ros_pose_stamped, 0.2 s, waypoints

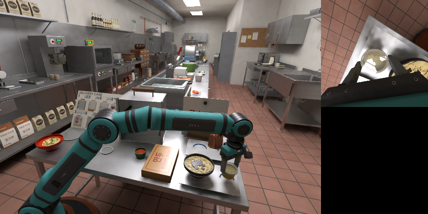R 136 -932 97, 1 0 -100, -50 87 0, 75. Base. Camera -495 -644 634, 93 6 -36, 6 -100 1
pose: {position: {x: 0.1358, y: -0.9320, z: 0.0967}, orientation: {x: -0.257, y: 0.966, z: 0.000, w: 0.003}}
gripper: {position: 0.0755}
base: {forward: 0.0000, left: 0.0000, turn_left: 0.000}

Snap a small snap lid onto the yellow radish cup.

pose: {position: {x: 0.1329, y: -0.9305, z: 0.0821}, orientation: {x: -0.257, y: 0.966, z: 0.000, w: 0.003}}
gripper: {position: 0.0655}
